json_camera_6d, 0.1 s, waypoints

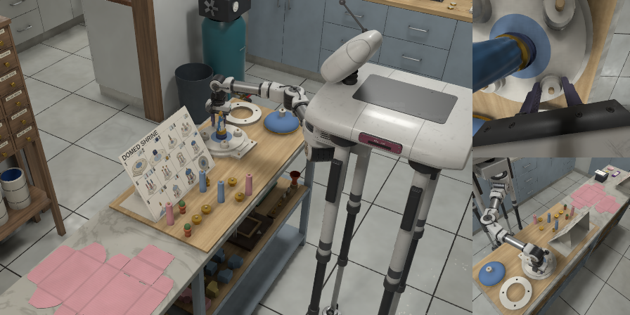R -84 -157 2521, -1 79 61, -96 -18 21, 41. Base. Camera 1477, 0 -79 -61
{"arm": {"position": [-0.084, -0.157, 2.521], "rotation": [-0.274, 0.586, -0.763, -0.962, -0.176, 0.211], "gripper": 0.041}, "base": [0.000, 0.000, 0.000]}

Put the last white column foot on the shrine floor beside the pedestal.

{"arm": {"position": [-0.083, -0.155, 2.523], "rotation": [-0.281, 0.586, -0.760, -0.960, -0.176, 0.219], "gripper": 0.058}, "base": [0.000, 0.000, 0.000]}
